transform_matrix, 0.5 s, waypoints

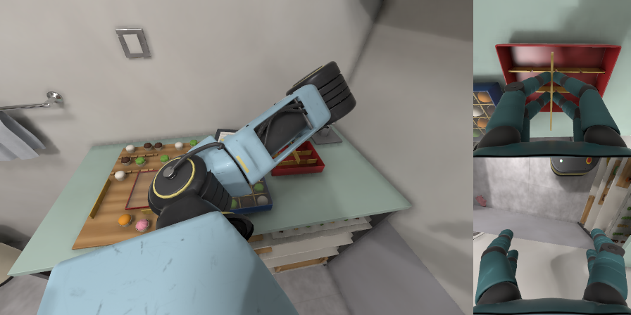R 484 -204 243, 0 0 -100, 0 100 0, 112, tips 19 -66 131, 19 66 131, -19 66 131, -19 -66 131. L 501 534 88, -1 0 -100, 97 -26 -1, 0, tips 19 6 131, 19 -7 131, -19 -8 131, -19 6 131. Base. Head 70 44. Camera 84 78 559, 25 67 -70, 94 -35 0
right matrix: -1.000 0.001 -0.002 0.484 0.001 1.000 0.000 -0.204 0.002 0.000 -1.000 0.243; gripper: 0.112; thumb: 0.019 -0.066 0.131; index: 0.019 0.066 0.131; middle: -0.019 0.066 0.131; ring: -0.019 -0.066 0.131
left matrix: 0.257 0.966 -0.011 0.501 0.967 -0.257 -0.003 0.534 -0.005 -0.010 -1.000 0.088; gripper: 0.000; thumb: 0.019 0.006 0.131; index: 0.019 -0.007 0.131; middle: -0.019 -0.008 0.131; ring: -0.019 0.006 0.131
base: 0.000 0.000 0.000
head: 1.215 0.771

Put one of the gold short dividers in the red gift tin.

right matrix: -1.000 0.001 -0.001 0.484 0.001 1.000 0.000 -0.204 0.001 0.000 -1.000 0.244
left matrix: 0.265 0.964 0.005 0.510 0.964 -0.265 -0.002 0.535 -0.001 0.006 -1.000 0.078; thumb: 0.019 -0.003 0.126; index: 0.019 0.008 0.123; middle: -0.019 0.007 0.123; ring: -0.019 -0.007 0.124
head: 1.212 0.771
